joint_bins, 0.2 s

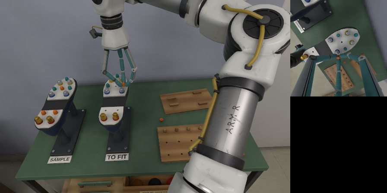R joints 148 31 -107 84 -58 98 -72, 593 -84 203, 0 0 -100, 53 -85 0, 9, tips 0 -11 199, 9 5 199, -9 6 199. Torso joints 124. Base. Camera 87 -177 590, 74 3 -67, -2 -100 -6

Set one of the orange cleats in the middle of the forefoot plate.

123 117 128 113 127 128 125 0 128 130 127 125 127 127 130 127 128 128 128 128 128
